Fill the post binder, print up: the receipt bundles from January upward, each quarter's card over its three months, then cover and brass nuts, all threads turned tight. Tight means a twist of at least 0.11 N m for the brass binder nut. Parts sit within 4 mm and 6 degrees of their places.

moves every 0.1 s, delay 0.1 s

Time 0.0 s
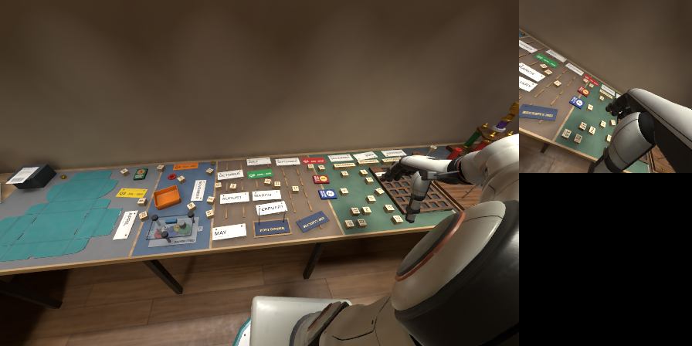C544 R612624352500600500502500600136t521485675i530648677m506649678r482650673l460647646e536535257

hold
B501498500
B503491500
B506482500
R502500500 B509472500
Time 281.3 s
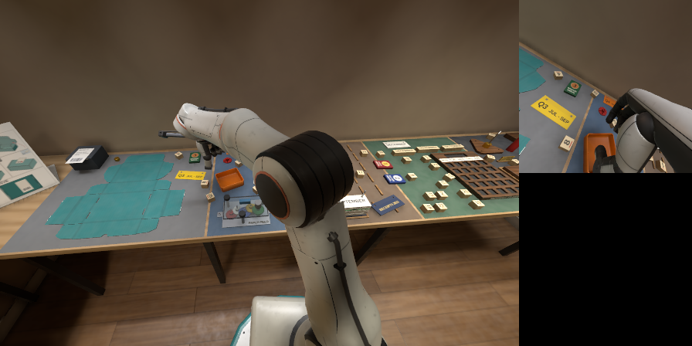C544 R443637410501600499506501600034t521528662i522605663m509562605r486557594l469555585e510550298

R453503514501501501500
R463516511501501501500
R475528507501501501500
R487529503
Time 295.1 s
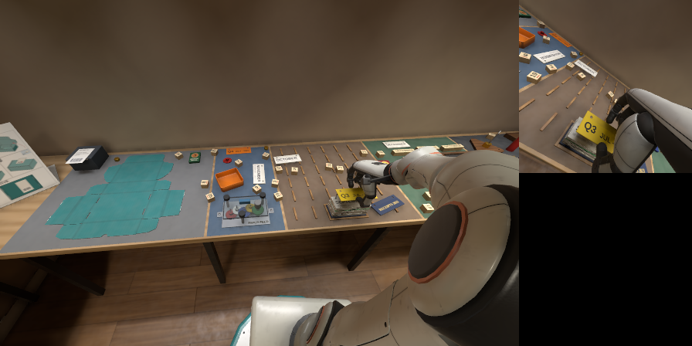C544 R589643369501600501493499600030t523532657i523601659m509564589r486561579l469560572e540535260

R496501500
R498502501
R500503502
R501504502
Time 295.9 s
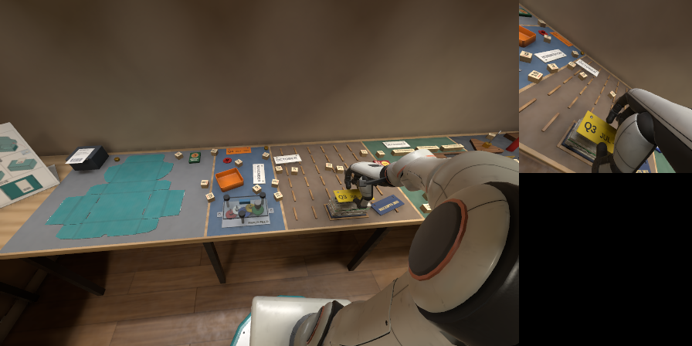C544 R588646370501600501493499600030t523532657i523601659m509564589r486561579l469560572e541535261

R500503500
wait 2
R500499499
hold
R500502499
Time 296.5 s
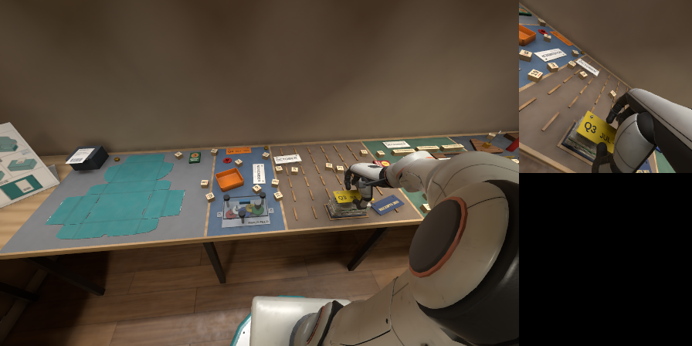C544 R588647370501600501493499600030t523532657i523601659m509564589r486561579l469560572e541535262

R500504499
R500505500
R499505500
hold
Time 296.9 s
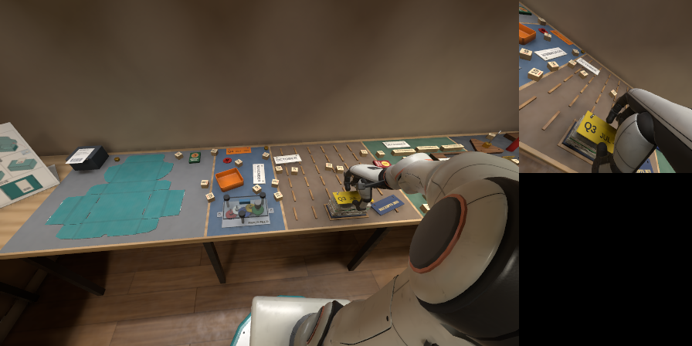C544 R588649370501600501493499600030t523532657i523601659m509564589r486561579l469560572e542535263

R500501499
hold
hold
R500503500
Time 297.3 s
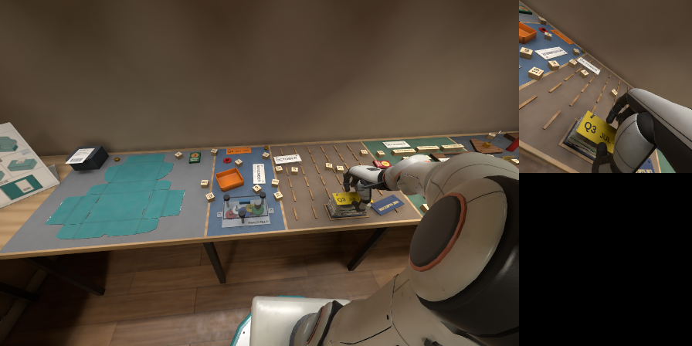C544 R588650370501600501493499600030t523532657i523601659m509564589r486561579l469560572e542535263

R500506500
R500507500
R500506500
R500505500
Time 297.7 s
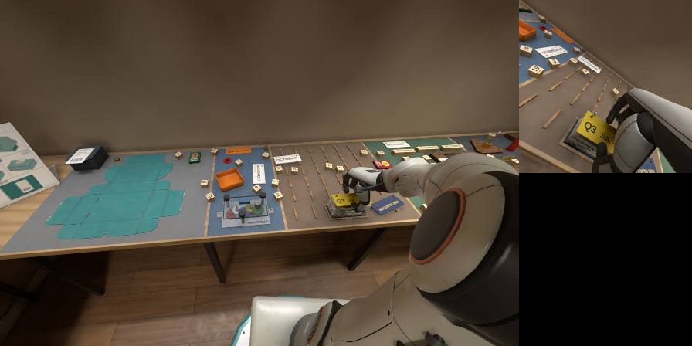C544 R588653370501600501493499600030t523532657i523601659m509564589r486561579l469560572e543536264

R500504500
R500502499
R500501499
hold
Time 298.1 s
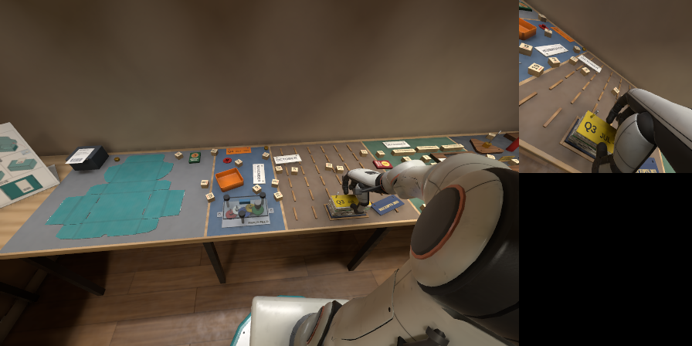C544 R588654370501600501493499600030t523532657i523601659m509564589r486561579l469560572e543536265

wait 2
Rt500503499i501496499
R500498500t499500500i500499500
Rt499499502i499501502
R500497500t497498504i499502504
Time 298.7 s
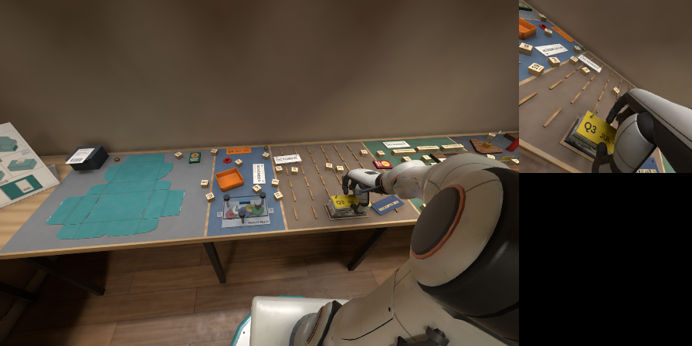C544 R588654370501600501493499600030t522532657i523601659m509564589r486561579l469560572e543536265

R500496499t498499503m500499502r500499501l500499501
R500493499t499498502i499502502m500499508r500500505l501498505
R500485500500501501500m500497510r500498505l500498504
R500476501t500498501m500498510r500498509l501498508
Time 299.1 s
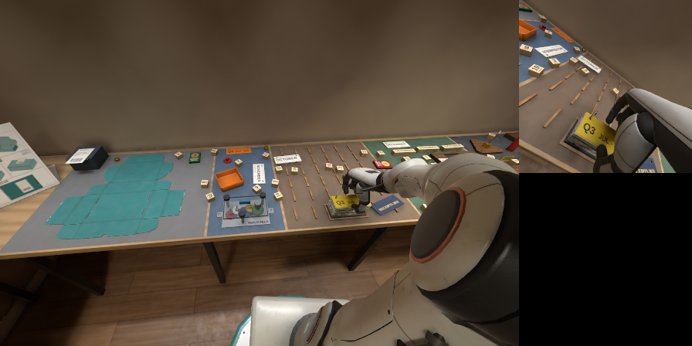C544 R588651370501600501493499600032t520530661i522604663m509563594r486560583l469558575e542535263

R497467506t501499500i500501500m500500508r500499506l500499505
R493463514499499501500t501499500m500501506r500500505l500500504
R487475529r500500503l501500502
R481490543499498500500r500500503l501500502
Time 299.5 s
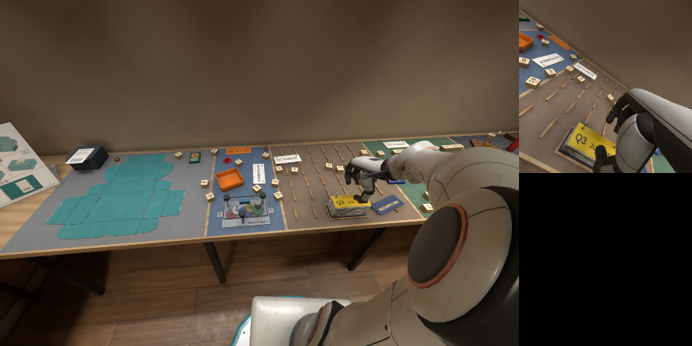C544 R586637375500600501493499600034t521528662i522605663m509562604r486559590l469557581e541535262

R477499549500498500500m500500501r500499502l501500502
R476499548501498500500r500499502l500499502
R476499549
R476500550502498501500l501499501
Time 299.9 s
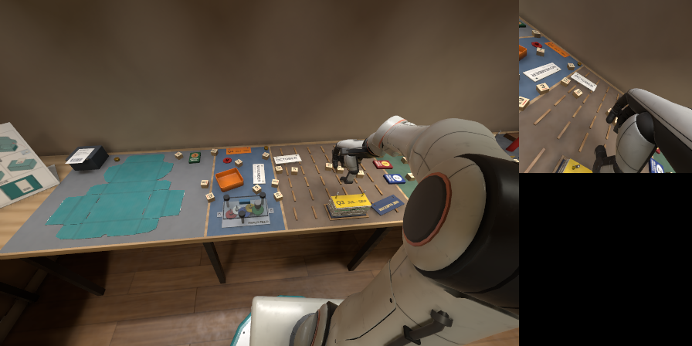C544 R576636395500600499490501600034t522528662i522605663m509562605r486557593l469556584e546537275

R477501549502498501500
R477502548
R477504548502499500500
R477507547502498500500
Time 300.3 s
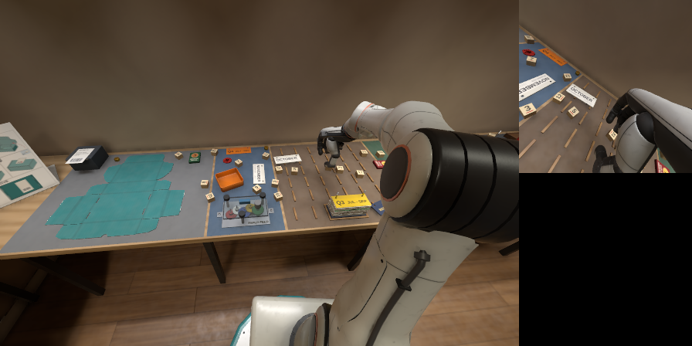C544 R566637417500600499488501599034t522528662i522605663m509562605r486557594l470555584e548542292

R477512548
R479515545502499500500
R480518542502498500500
R482518537
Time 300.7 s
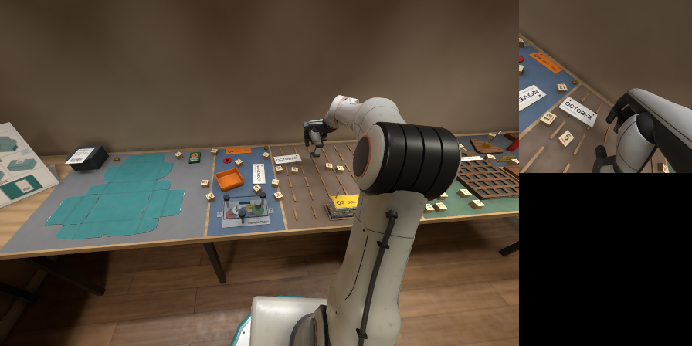C544 R556643437500600499486501599034t522528662i522605663m509562605r486557594l470555584e548551309

R486515528502499501500
R490510519
R496505510
hold
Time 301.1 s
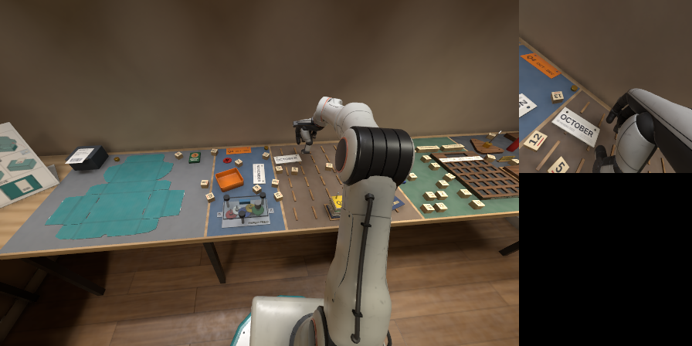C544 R550649448500600499484501599034t522528662i522605663m509562605r486557594l470555584e548558317

R500500499
hold
hold
hold
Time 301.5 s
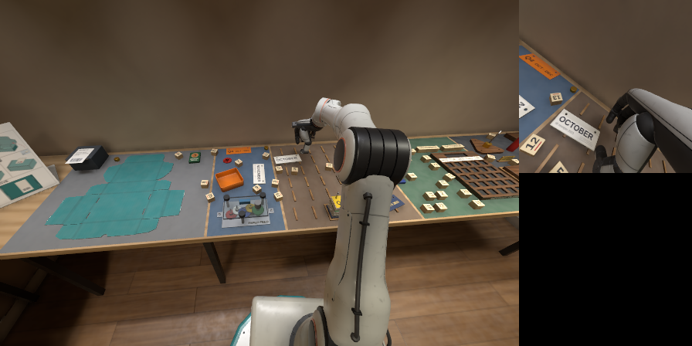C544 R550649449499600500484500599034t522528662i522605663m509562605r486557594l470555584e548557317

hold
hold
hold
R501499499
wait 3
R492503499
R482508500
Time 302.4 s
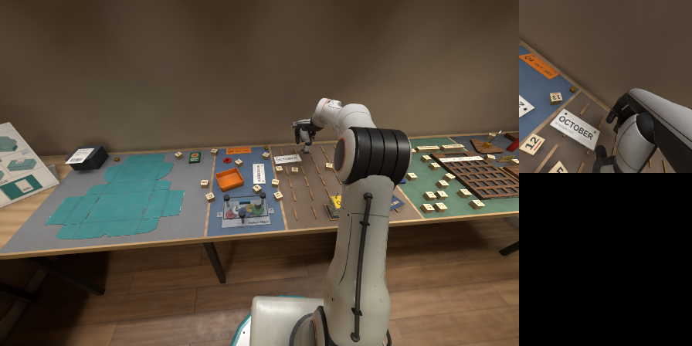C544 R549650449499600500484500599034t522528662i522605663m509562605r486557594l470555584e547557317

R471513500
R466516500
R468521499500499499500
R476525500
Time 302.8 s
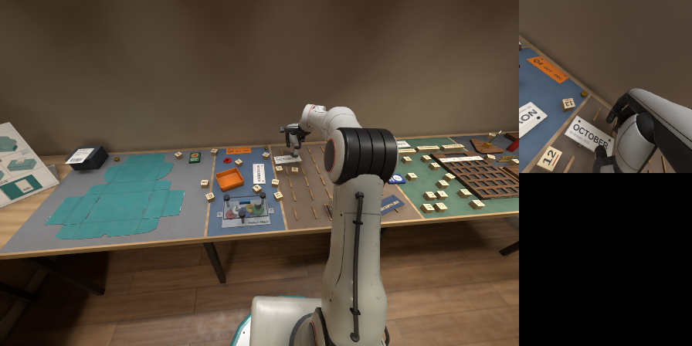C544 R536658449500600500484500599034t522528662i522605663m509562605r486557594l470555584e542559319

R487522500
R495517499
R500509499
R501502499
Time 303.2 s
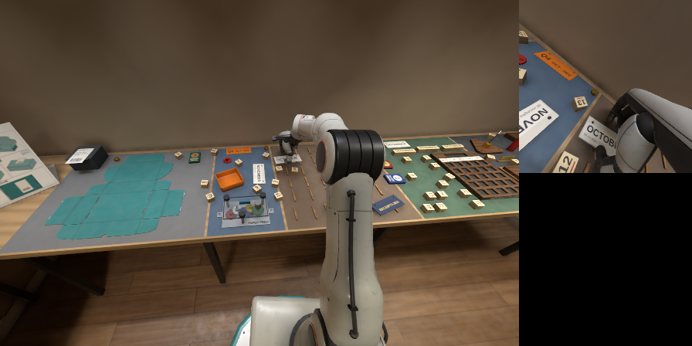C544 R532666449500600500483500599034t522528662i522605663m509562605r486557594l470555584e541561322

hold
hold
hold
R500502499
R499505499
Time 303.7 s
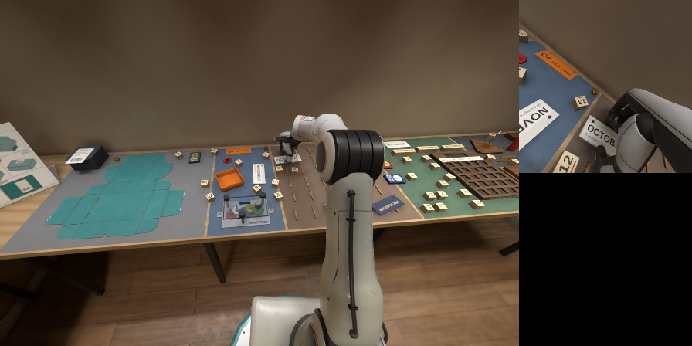C544 R532666449500600500483500599034t522528662i522605663m509562605r486557594l470555584e541561322

R499505499
R500503499t501502497i501498497
R501503499t500503499i500497499m500500499
R501503499t501502497i501498497m499500500
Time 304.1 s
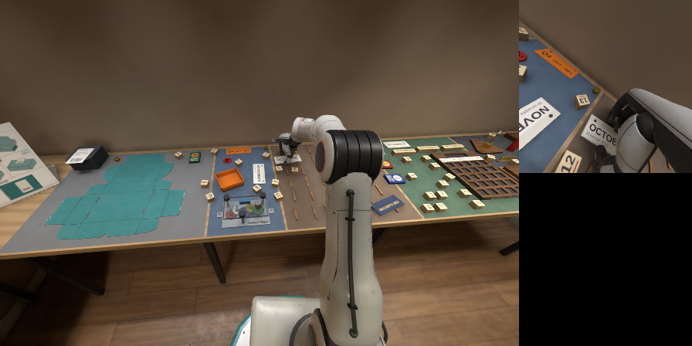C544 R532668449500600500483500599032t522530660i522603661m509562605r486557594l470555584e541561322

R500502499t501504495i501496495m500500501
R500501499m500500501
Rt501503497i501496498
Rt499499503i500499501m500500499
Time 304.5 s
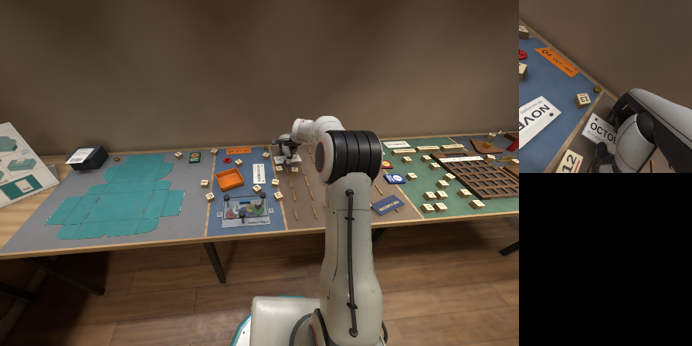C544 R532669449500600500483500599029t523531656i523601657m509562606r486557594l470555584e541562323

Rt499503503i500496500m500500496r500500497l500501497
Rt500507501i501493498m500499495r500500496l501500496
Rt500505500i501496499m500500495r500500496l501501496
Rt500503500i501497499m500500495r500500496l500501496
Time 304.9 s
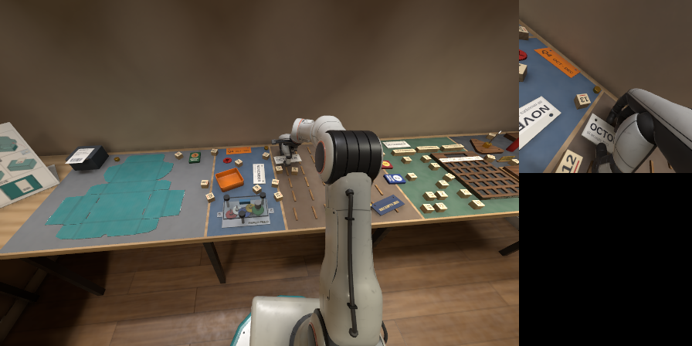C544 R532669449500600500483500599029t523531659i523601658m509561601r486557590l470556581e541562323

R501499499i500497499m500500496r500501496
Rm500501497
R500499499t500503498i500497498r499501498
R500499499
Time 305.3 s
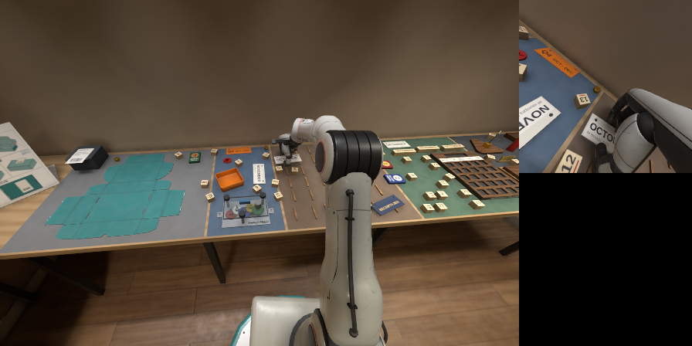C544 R532669449500600500483500599029t523531658i523601658m509563596r486558586l470557578e541562322

R500498499
R501496499t500505498i501496498
R501495499m500500498r500501498l500501499
R500493499
R500490499t500507498i501494498m500500497r500501497l501501497
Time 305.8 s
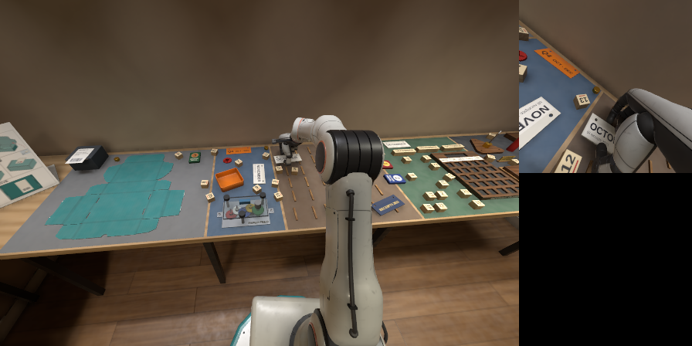C544 R532668449500600500483500599029t523531658i523601657m509563595r486559585l469558577e541561322

R500482500i501493498m500501497r500501497
R501474500t501508497m500501496r500501497l501501497
R501463499
R501454498m500500498r500502498l500501498
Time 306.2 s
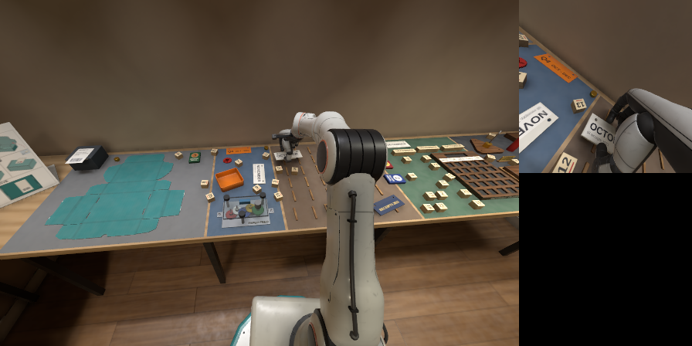C544 R532659449500600500483500599030t523531657i523601657m509564591r486560582l470559574e541558319

R502448497
R507449493
R519464482500501501500
R532481470
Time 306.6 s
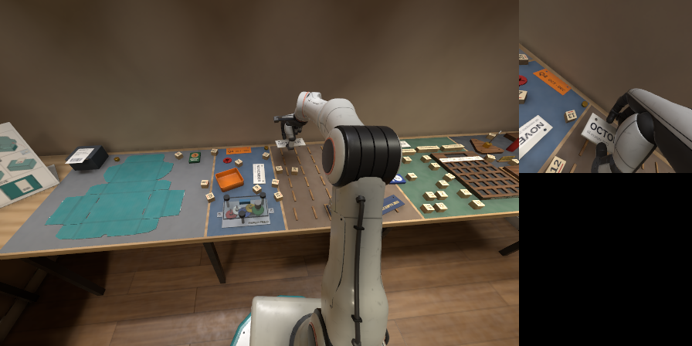C544 R534638447500600501484499599030t523531657i523601657m509564590r486561580l469560573e542552311

R538493463499501500500
R540497462499501500500
R540499461499501500500
R539499462499502500500
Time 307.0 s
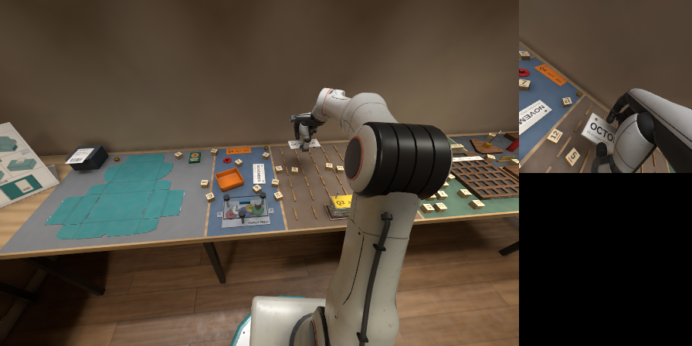C544 R551635432499600501486499599030t523531657i523601657m509564590r486561580l469560573e546544297

R540499461
R540499461
R540499461498501500500
R539499462498502500500
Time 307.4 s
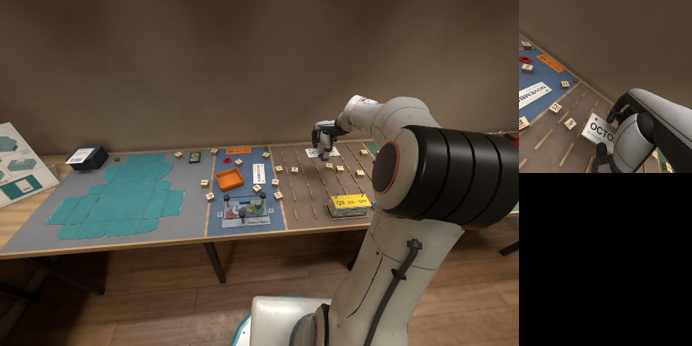C544 R568634416499600502487498599030t523531657i523601657m509564590r486561580l469560573e549540286

R540499461
R539499462499501499500
R540500462
R539500462499501499500
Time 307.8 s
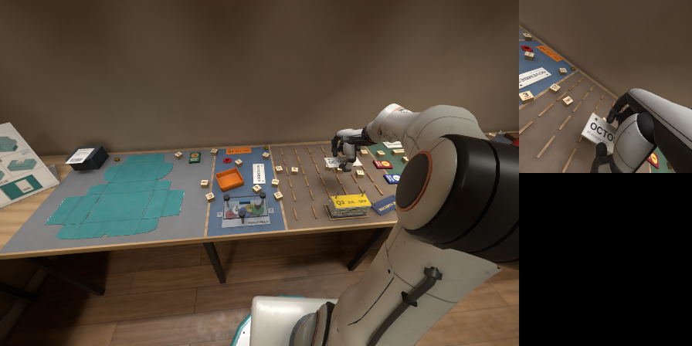C544 R585633399499600501490498599030t523531657i523601657m509564590r486561580l469560573e549538277

R537499464498502500500
R533499468
R526500475
R518500482499501499500
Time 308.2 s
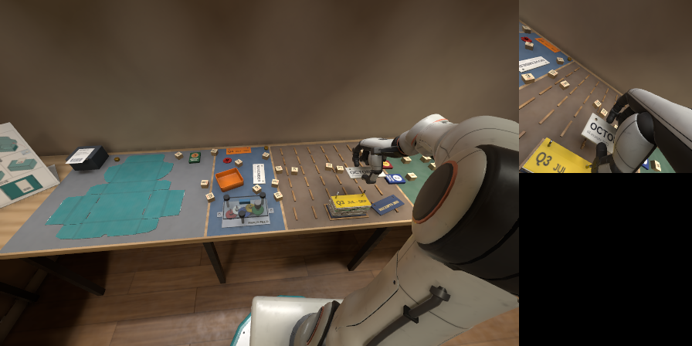C544 R600633385499600501491499600030t523531657i523601657m509564590r486561580l469560573e550537272

R509500490
hold
hold
R500500500
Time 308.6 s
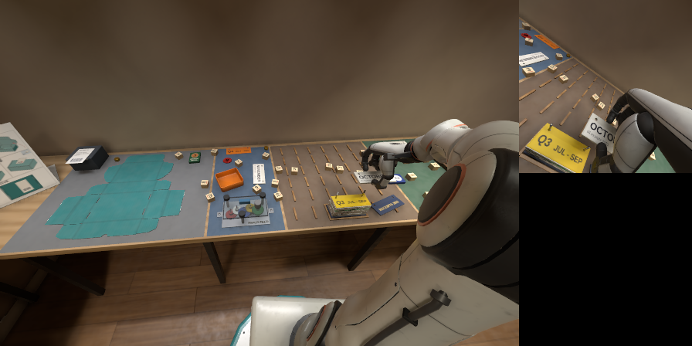C544 R604633381500600501492499600030t523531657i523601657m509564590r486561580l469560573e549537272

hold
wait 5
R499499500
Rt499508497m500500499r499500499
hold
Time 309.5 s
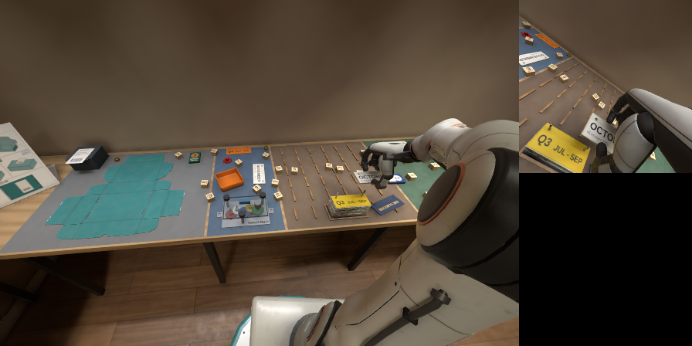C544 R604633381500600500492500600030t523531657i523601657m509564590r486561580l469560572e550537272

hold
R494505495
R488511490499499500500
R482515485
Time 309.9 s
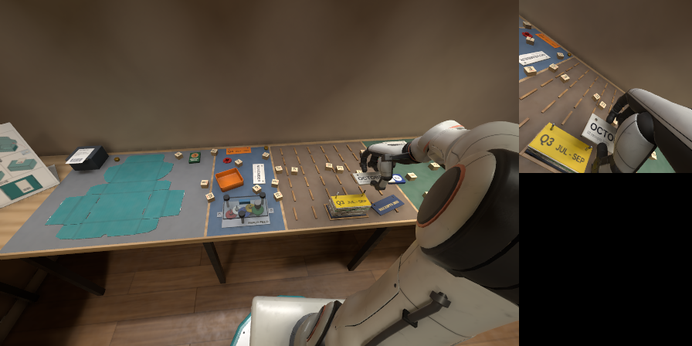C544 R601636379500600500492500600030t522531657i523601657m509564589r485561580l469560572e548536270

R479517483
R480515484499500500500
R483511486
R486506489
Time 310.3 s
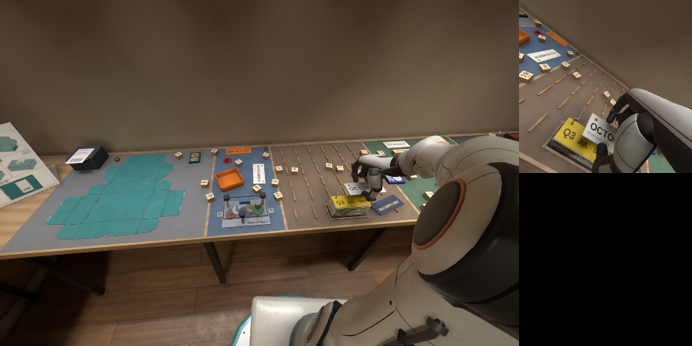C544 R593642373500600499492501600030t522531657i523601657m509564589r485561580l469560572e544536265

R488504490
R493501494
R498500498
hold
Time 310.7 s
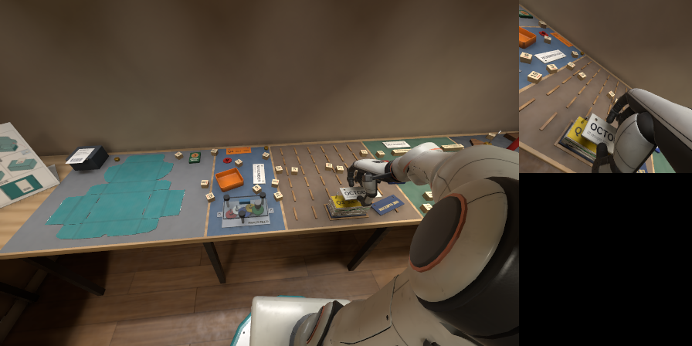C544 R590643370500600499492501600030t522531657i523601657m509564589r485561580l469560572e542535262

hold
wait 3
R499499499
R496499499
R494499499
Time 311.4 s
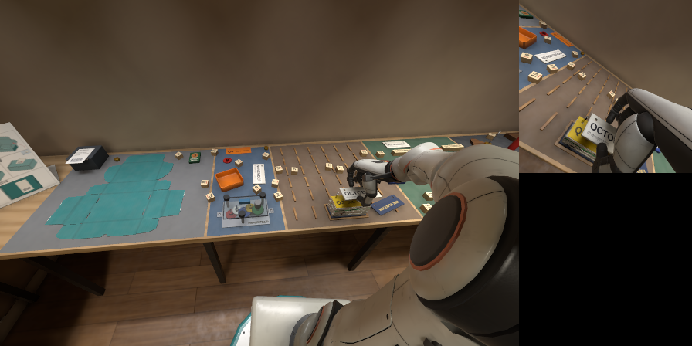C544 R590643370500600498492502600030t522531657i523601657m509564589r485561580l469560572e542535262

R494499498t501509497
R495499498501501500500
R495499498
R494500498
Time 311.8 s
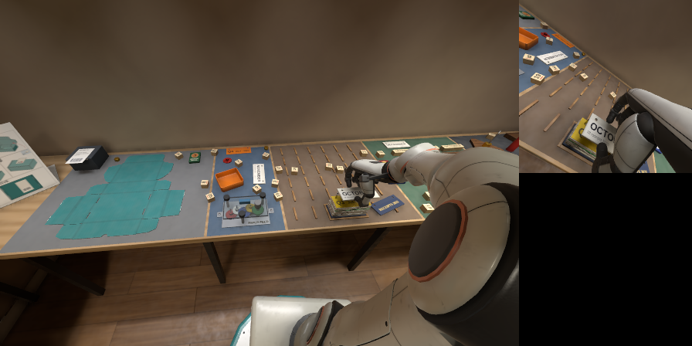C544 R587643369500600499492501600030t523532657i523602657m509564589r485561580l469560572e540535260

R494500499
R495500499500501500500
R496500499
R498501500
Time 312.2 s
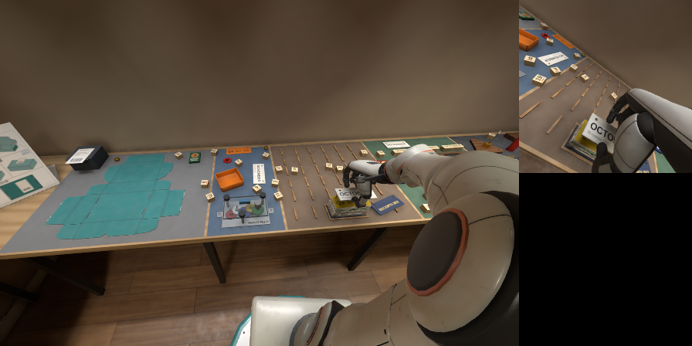C544 R585643369500600499493501600030t523532657i523602657m509564589r485561580l469560572e539535259

R499503501
R500504502
R501504501
R501504500
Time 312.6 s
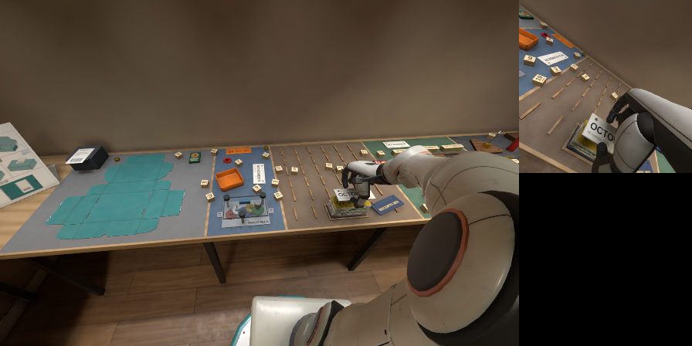C544 R584645370500600499493501600030t523532657i523602657m509564589r485561580l469560572e540535260

R500504499
R500504499
hold
R500501500
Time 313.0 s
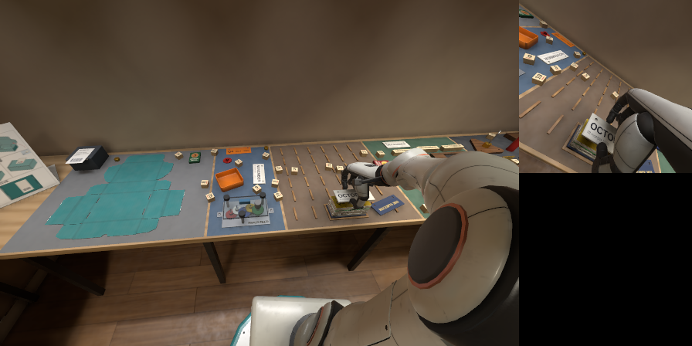C544 R585647370500600499493501600030t523532657i523602657m509564589r485561580l469560572e540535261

hold
hold
hold
R500501499
R500503499
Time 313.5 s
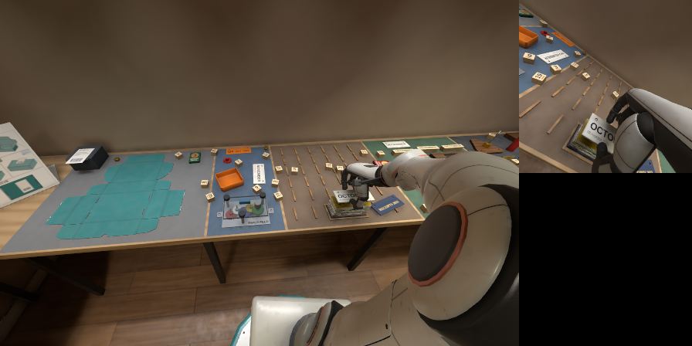C544 R585647370500600499493501600030t523532657i523602657m509564589r485561580l469560572e541535261

R500505500
R500505500
R500504500
hold
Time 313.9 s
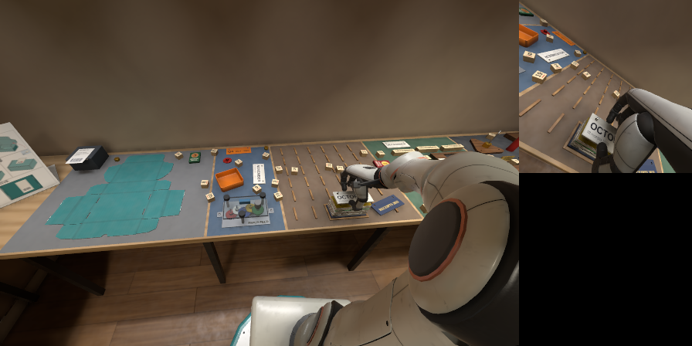C544 R585649370500600499493501600030t523532657i523602657m509564589r485561580l469560572e541535262

hold
R500499499
hold
R500501499
R500505500
R500507500501500500500
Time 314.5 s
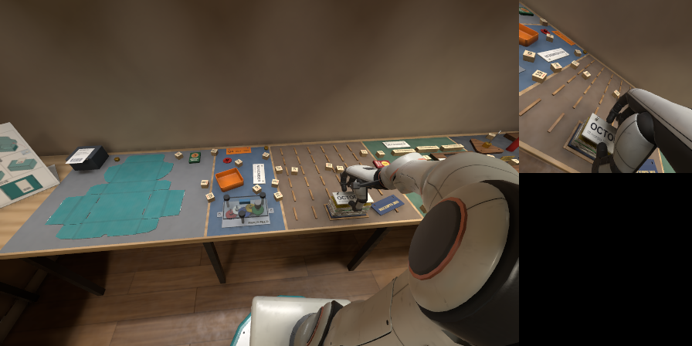C544 R585650370500600499493501600030t523532657i523602657m509564589r485561580l469560572e542535262

R499507500
R500505499
R500503499
R500502499
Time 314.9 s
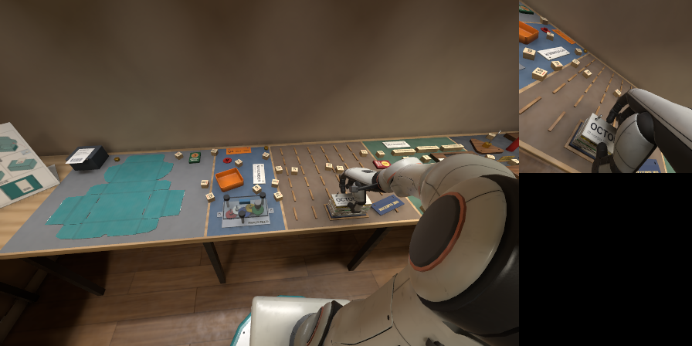C544 R585653370500600500493500600030t523532657i523602657m509564589r485561580l469560572e542535263

hold
hold
R500499500
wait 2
R500499500t501506498i500495498
R500498500t500502500i500498500
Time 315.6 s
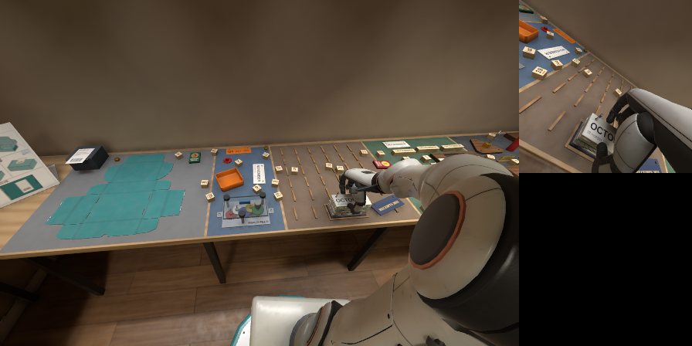C544 R585653370500600500493500600030t523532657i523602657m509564589r485561580l469560572e542535263

Rt500499501i500500501
R500497500t499499502i500502503
R500496499t498498505i499503505
R500493499t496498505i499503505m500499505r500499502l500499502
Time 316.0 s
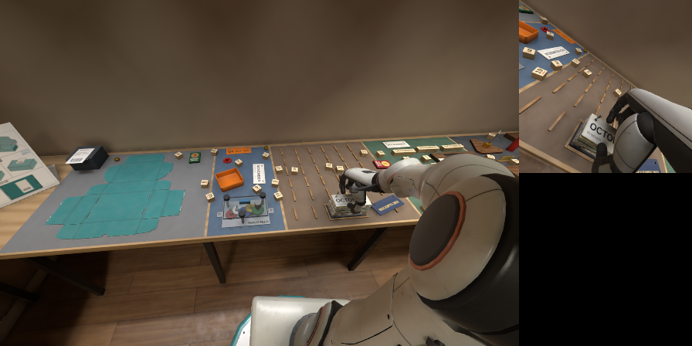C544 R585652370500600500493500600032t522530659i523604661m509564589r485561580l469560572e542535263

R500486500t497498503m500498510r500499505l501497507
R499478500500501500500m500497511r500498505l501498505
R494469502500503500500t503499500m500500509r500498509l501498507
R488465506500506500500t502499500m500501506l501499506
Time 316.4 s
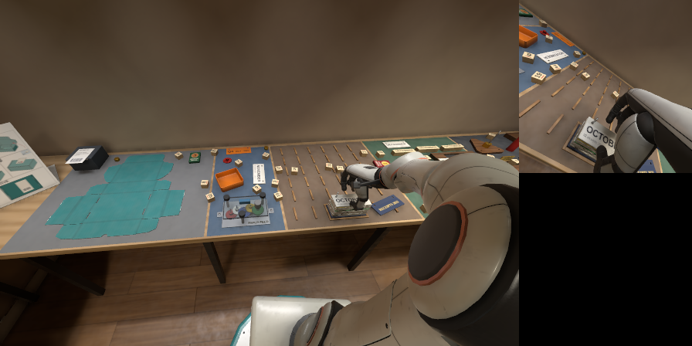C544 R584645370500600500495500600033t519528662i522605664m509561600r486559585l469557578e539535258

R481476509499510500500t502500500m500501504r500499507l501499506
R477491511499512500500r500500503l501500503
R476499512500512500500r500499502
R475499512501512500500m500500501
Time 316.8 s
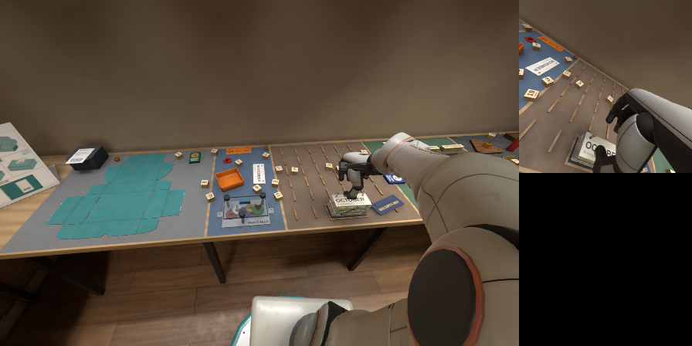C544 R576637374500600499510501599034t522528662i522605664m509562605r486558593l470556584e537536252

R475499512501512501500
R476499512500512501500r500500501
R477500511500512500500
R476500511500512500500
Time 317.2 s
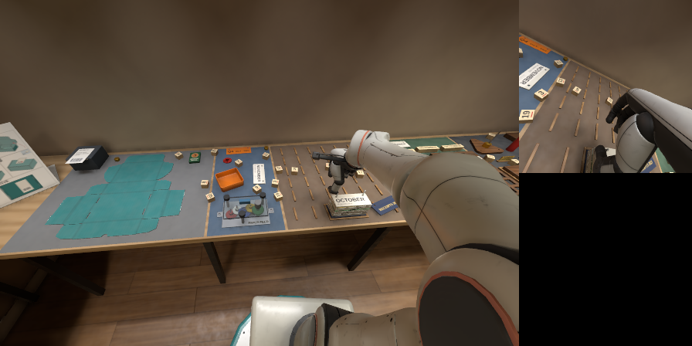C544 R565637379500600499528501596034t522528662i522605664m509562605r486557594l470556584e538536252

R474500512501513500500
R474499513501514500500
R473499514500514500500
R466500517500517501500
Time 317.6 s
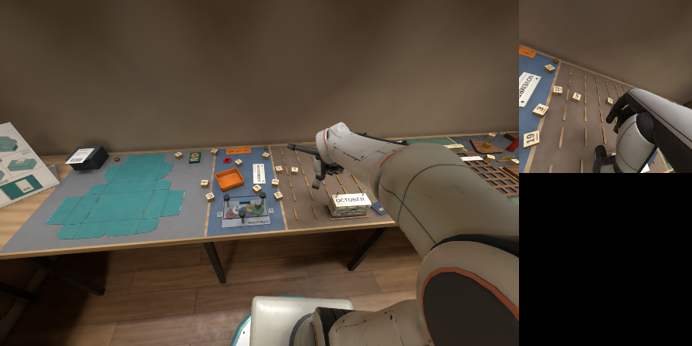C544 R553637385500600500547500588034t522528662i522605664m509562605r486557594l470556584e540535257

R458500521500521501500
R454499523500524500500
R454500524500524500500
R455500523500523500500
